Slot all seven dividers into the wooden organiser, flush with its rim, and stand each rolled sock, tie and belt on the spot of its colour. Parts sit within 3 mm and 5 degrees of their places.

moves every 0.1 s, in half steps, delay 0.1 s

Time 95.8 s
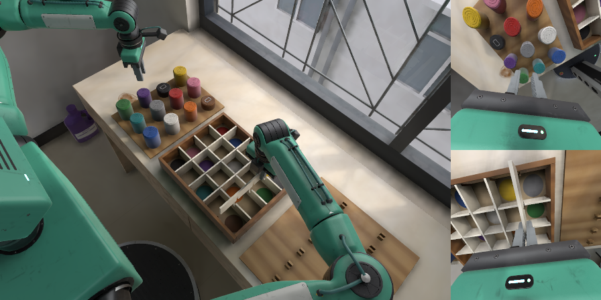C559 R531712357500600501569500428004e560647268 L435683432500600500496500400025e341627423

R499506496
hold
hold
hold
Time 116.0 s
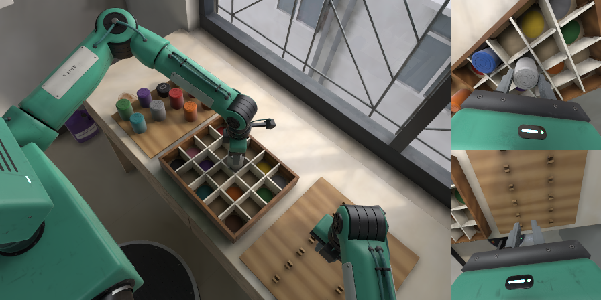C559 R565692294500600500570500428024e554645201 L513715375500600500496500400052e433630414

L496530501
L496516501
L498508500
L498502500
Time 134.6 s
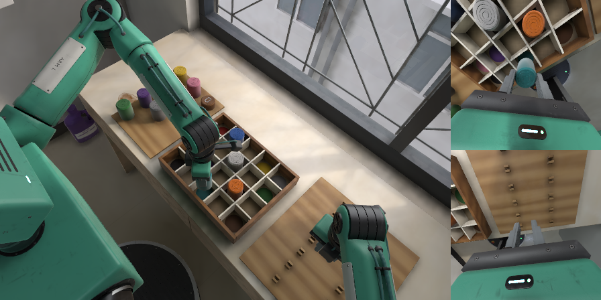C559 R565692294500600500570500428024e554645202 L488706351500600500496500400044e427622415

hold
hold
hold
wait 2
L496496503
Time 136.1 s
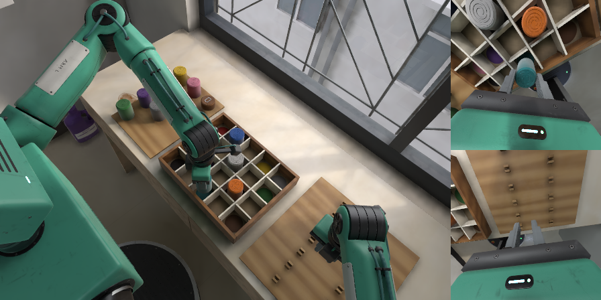C559 R565692294500600500570500428024e554645202 L488712351500600500496500400044e428626416

L496544499e514522498
L498530500
L498518500
hold
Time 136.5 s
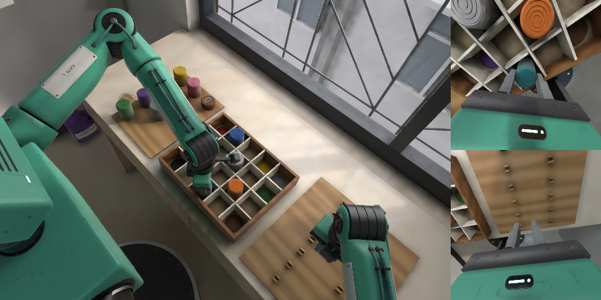C559 R565692294500600500570500428024e554645202 L488722351500600500496500400044e431631416

L496502501
hold
hold
L498502500500500500516
hold
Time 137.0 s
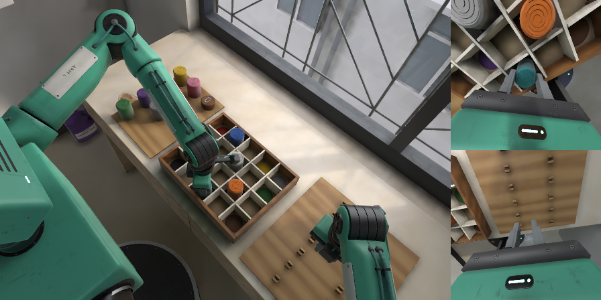C559 R565692294500600500570500428024e554645202 L488723351500600500496500400044e431631416

hold
hold
L496490501
L496476501
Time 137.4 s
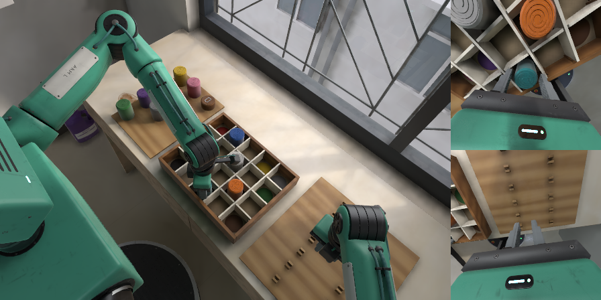C559 R565692294500600500570500428024e554645202 L488723351500600500496500400060e431632416

L496454503
L495428505
L481424523e455456512
L463440554
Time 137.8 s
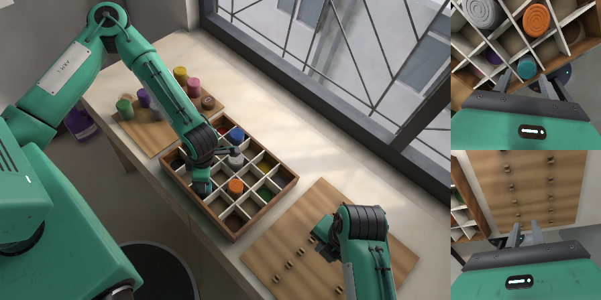C559 R565692294500600500570500428024e554645202 L487711352500600500496500400060e428627416

L450464578500500500503
L444486589
L442496591e400508536
L442500591e399508530
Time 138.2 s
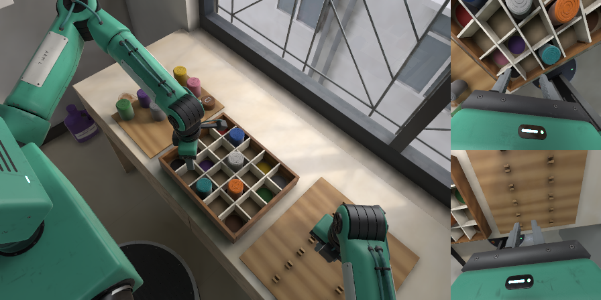C559 R565692294500600500570500428024e554645202 L477705369500600500496500400063e409623424

L442498591500500500503e398512524
L442500591e402514518
L442500591
L442500591
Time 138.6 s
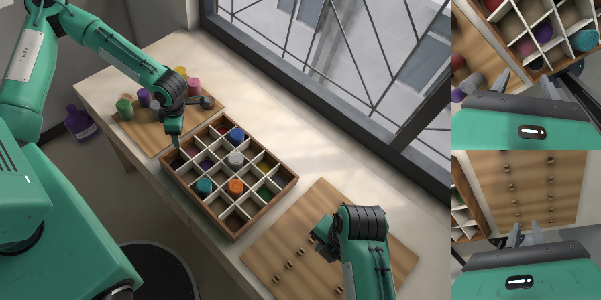C559 R565692294500600500570500428024e554645201 L465705389500600499496499400066e387625430

L442498593502500500503
L444498591e417518498
L444498589e424518494
L446498588e430518492
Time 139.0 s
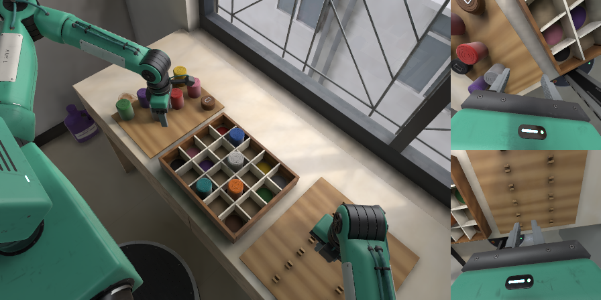C559 R565692294500600500570500428024e554645201 L453705410501600500496500400069e366630431

L449500582500500500503e440518490
L455500571
L463506556
L475520538
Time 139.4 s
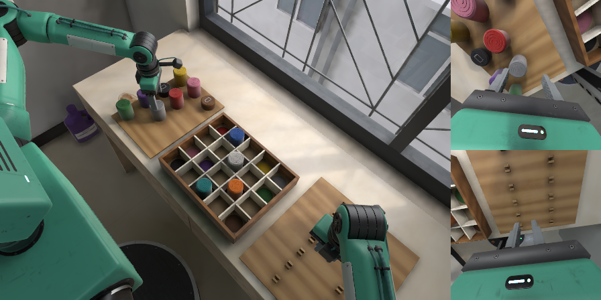C559 R565692294500600500570500428024e554645201 L443706427501600499496499400072e351635429

L487524520
L495520509
L498512500
hold
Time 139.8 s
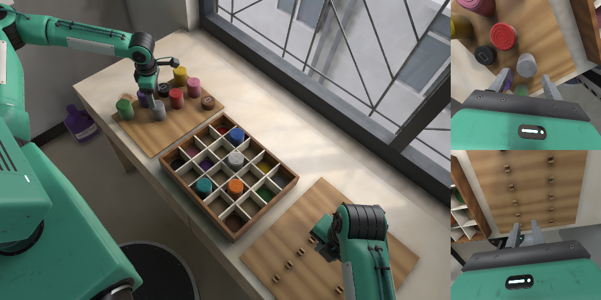C559 R565692294500600500570500428024e554645202 L441710432500600500496500400072e348637428

hold
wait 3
L500498498
L502498498
hold
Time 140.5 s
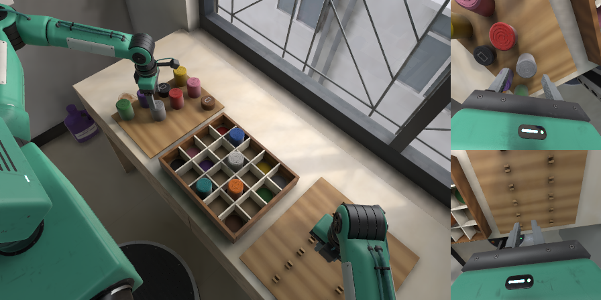C559 R565692294500600500570500428024e554645202 L441711431500600500496500400072e348638429

hold
hold
L498512498
L497528496502498500500
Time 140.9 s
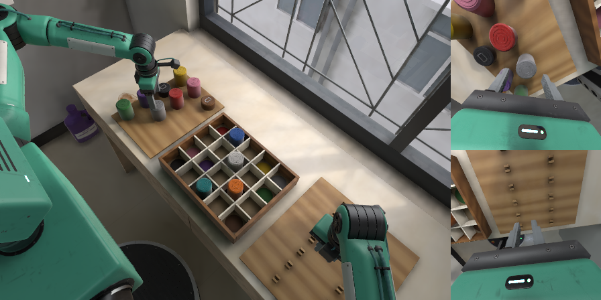C559 R565692294500600500570500428024e554645202 L441711431500600500496500400072e349638429

L500540498e511504505
L500544500500500500492
L498536498
L498526498
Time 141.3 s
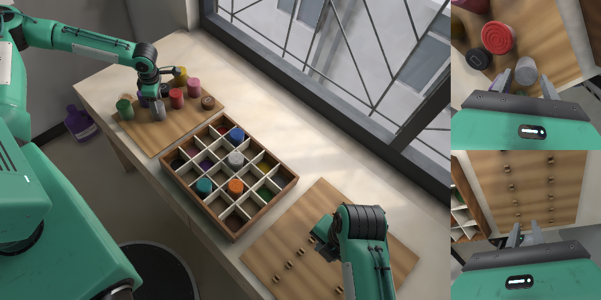C559 R565692294500600500570500428024e554645202 L441720431500600500496500400064e351639429

hold
hold
L498498498500500500460
L498498498500500500460
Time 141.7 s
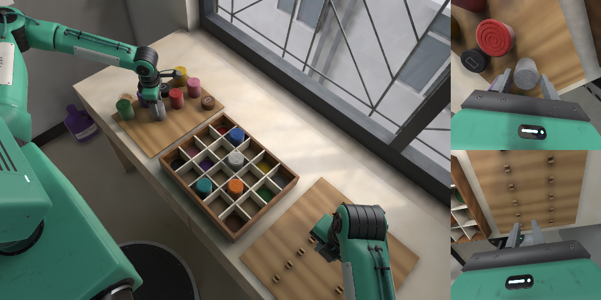C559 R565692294500600500570500428024e554645202 L441722431500600500496500400054e351640430

L498498498500500500490
L498498498500500500490
L500498498500500500490
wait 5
L498486500
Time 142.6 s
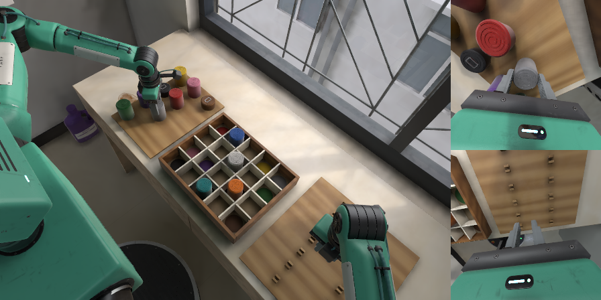C559 R565692294500600500570500428024e554645202 L441722431500600500496500400052e351640430

L498468500
L498440498
L501416496
L514408488e510466497
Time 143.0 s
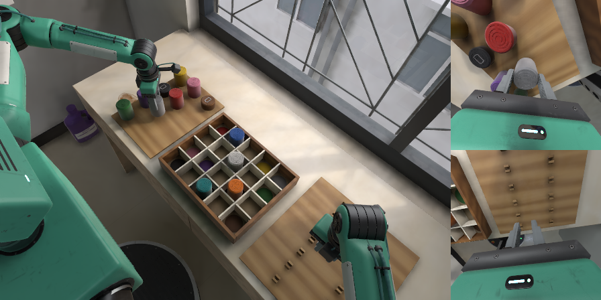C559 R565692294500600500570500428024e554645202 L441713431500600500496500400052e350639429

L531412479e533460501
L558444464e560460508
L580476448
L589492443
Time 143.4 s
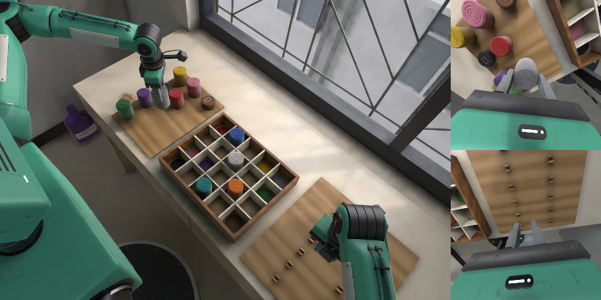C559 R564692294500600500570500428024e554645202 L451698425500600500496500400052e356631429

L591496443
L589498443e603480502
L587498443e604480495
L587498443e604484489
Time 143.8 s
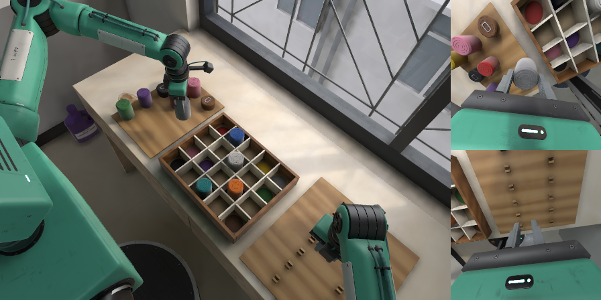C559 R565692294500600500570500428024e554645202 L471698412500600500496500400052e377626430

L589498443
L589498445
L587498445
L587498445e599498470
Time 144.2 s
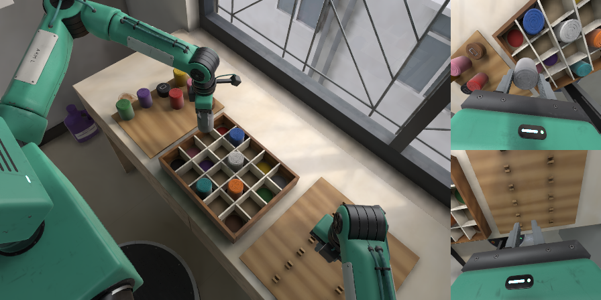C559 R565692294500600500570500428024e554645201 L490698400500600500496500400052e400624427

L587498445e600494462
L587498443
L587498443
L587498445
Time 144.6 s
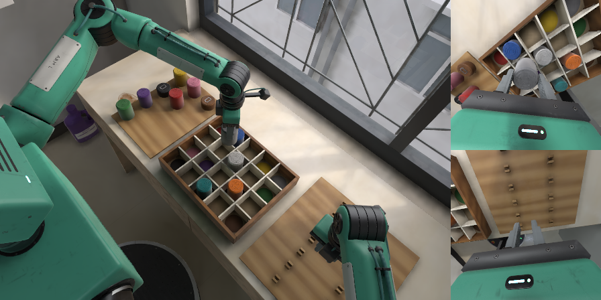C559 R565692294500600500570500428024e554645201 L510698387500600500496500400052e421623419

L587498445e589508443
L587498445
L587496445502500498500
L585498446
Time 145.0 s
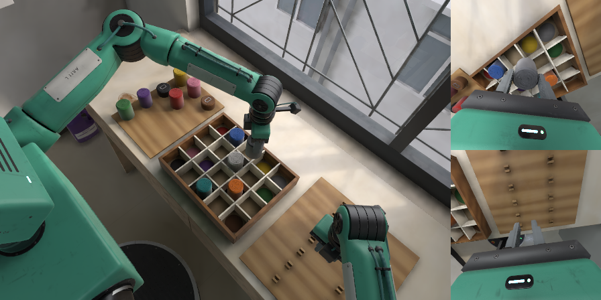C559 R565692294500600500570500428024e554645202 L530698374500600500496500400052e440625407

L582498448e576520425
L571506456
L556518464
L534530481
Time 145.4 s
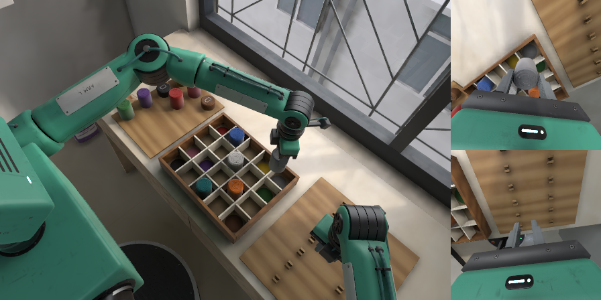C559 R565692294500600500570500428024e554645202 L547699363500600500496500400052e456630391

L513534494
L502530498
L498516500
L496506501
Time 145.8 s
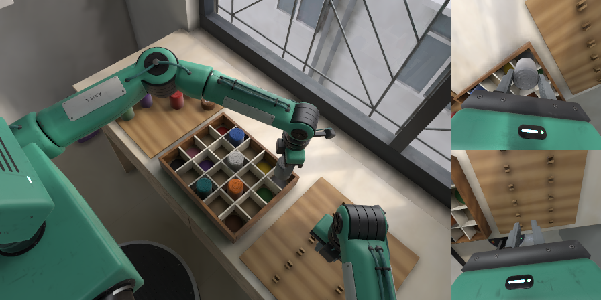C559 R565692294500600500570500428024e554645202 L551706361500600500496500400052e461636387

hold
hold
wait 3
L494496501
hold
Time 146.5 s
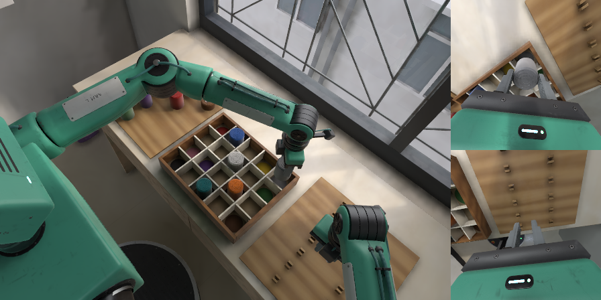C559 R565692294500600500570500428024e554645202 L550707361500600500496500400052e461636387

hold
hold
L498512498
L498526498500502500500
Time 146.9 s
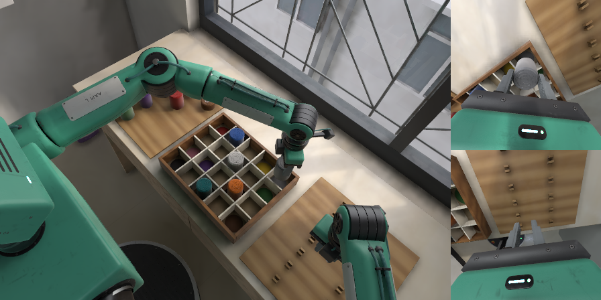C559 R565692294500600500570500428024e554645202 L550707362500600500496500400052e461636387

L498540498e509524493
L498550500500500500500e511526490
L496552501
L496544499
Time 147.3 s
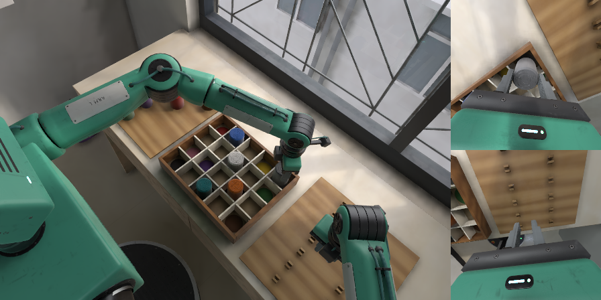C559 R565692294500600500570500428024e554645202 L550717361500600500496500400052e462640387

L496530499
L498516500
L498506500
hold
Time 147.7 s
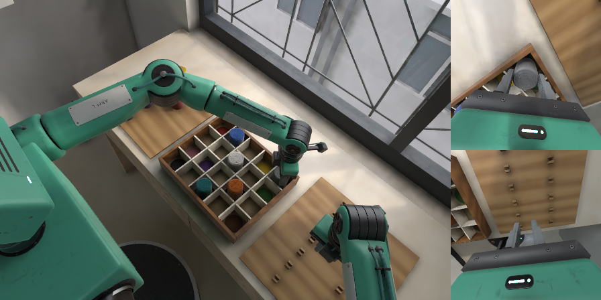C559 R565692294500600500570500428024e554645202 L550723361500600500496500400052e462645387

hold
L496498501500500500512
hold
hold
hold
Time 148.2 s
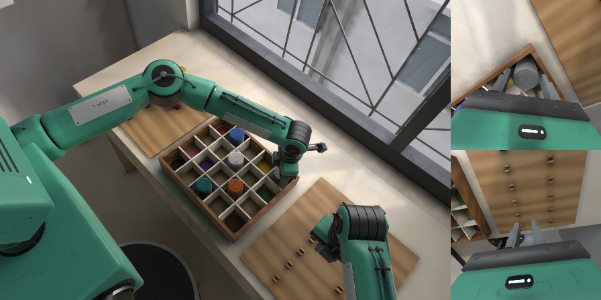C559 R565692294500600500570500428024e554645202 L550723361500600500496500400064e462645387

L498490498
L498478498
L496456501
L491430505e494464503
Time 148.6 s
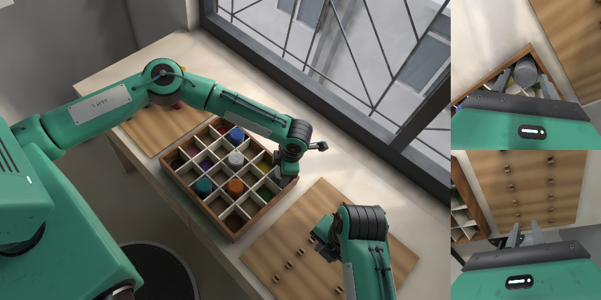C559 R565692294500600500570500428024e554645202 L550720361500600500496500400064e462644387

L474422520e477452521
L451436539e458456546
L431462558e442466563
L421484570e433478570
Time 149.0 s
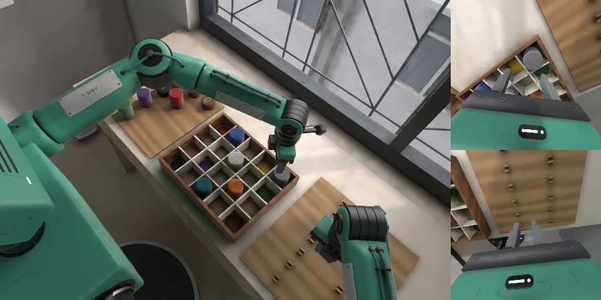C559 R565692294500600500570500428024e554645202 L543706367500600500496500400064e456634393

L417496570500500500503e431488568
L417498568e426492565
L417498568e425492559
L419498570e427496553
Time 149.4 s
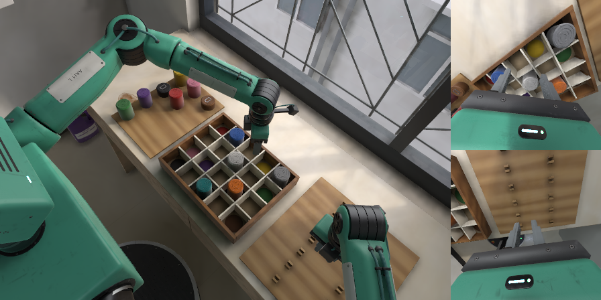C559 R565692294500600500570500428024e554645202 L526705383501600501496501400064e440630408

L419500570e424500549
L417500570e423496543
L419498570
L417496570
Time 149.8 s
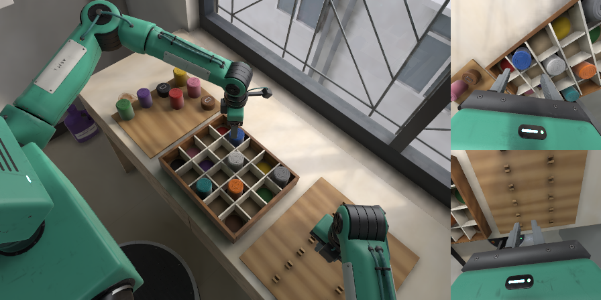C559 R565692294500600500570500428024e554645201 L509705399501600501496501400067e422628420

L417500570e420504531
L419500568e421502525
L419498568500500500503e420504521
L419498570e420508519
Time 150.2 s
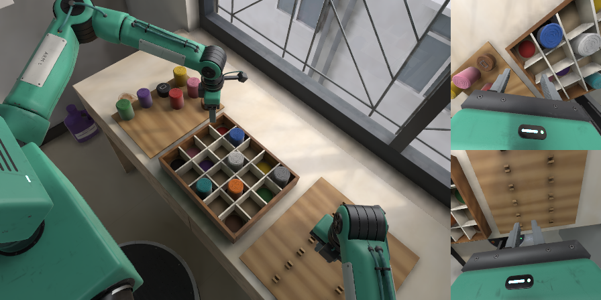C559 R565692294500600500570500428024e554645201 L492705414501600501496501400067e403628427

L419498570e421510515
L419498570e423512511
L419498568e424510507
L422498565
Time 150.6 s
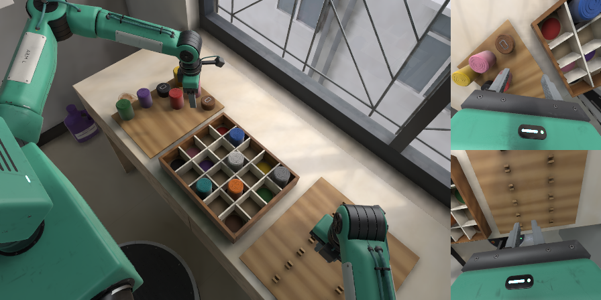C559 R565692294500600500570500428024e554645201 L475705430501600500496501400070e384630431

L428500561
L437502553
L449508541500500500503
L465520527e484510500
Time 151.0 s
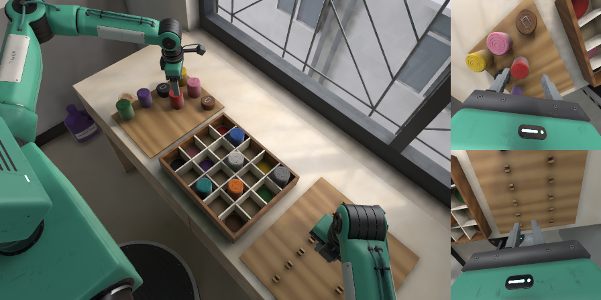C559 R565692294500600500570500428024e554645201 L460706443501600500496501400070e369633432

L480524515
L493518505
L498512500
hold
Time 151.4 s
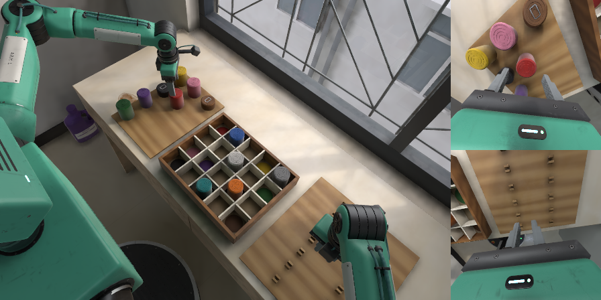C559 R565692294500600500570500428024e554645201 L457710446501600500496500400073e365635432

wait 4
L500498498
hold
L500500498
hold
hold
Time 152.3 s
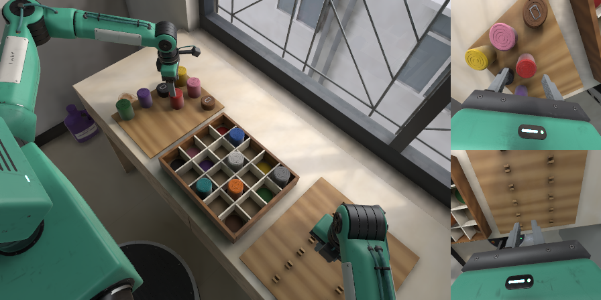C559 R565692294500600500570500428024e554645201 L457711446501600500496501400073e366635432

L498512498
L498528498
L498542498500498502500
L498544500500498500491
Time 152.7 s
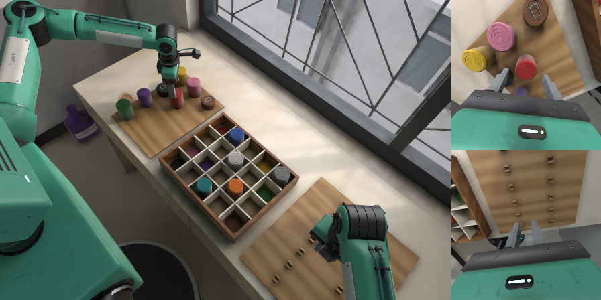C559 R565692294500600500570500428024e554645201 L457714446501600500496500400073e366636432

L498536498500500500500
L498522498
L500510498
Le510496501
